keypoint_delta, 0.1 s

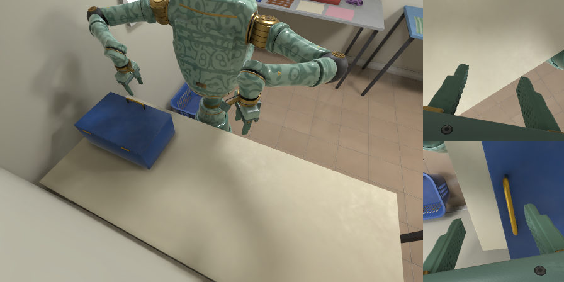R -371 659 765, 5 99 11, -42 13 -90, 70. L 116 548 444, 0 100 1, -26 -1 96, 58. Base. Camera 960, 1 83 56, 100 -1 0

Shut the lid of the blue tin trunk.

R522476508497503495497498494 B500500500
